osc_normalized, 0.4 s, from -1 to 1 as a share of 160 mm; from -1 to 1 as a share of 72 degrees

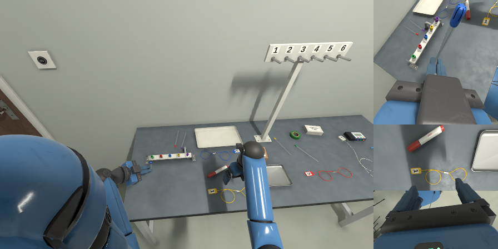R 538 16 142, 3 7 -100, 67 -74 -3, 94. L 394 402 131, 74 -26 -62, -55 -76 -34, 6. Base. Head 28 44. Camera 102 38 855, 63 33 -70, 47 -88 0

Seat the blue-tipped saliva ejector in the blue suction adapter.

[0.000, 0.000, 0.000, 0.000, 0.000, 0.000, -1.00, 0.000, 0.000, 0.000, 0.000, 0.000, 0.000, 0.87, 0.449, -0.446, 0.086, 0.000, 0.000]
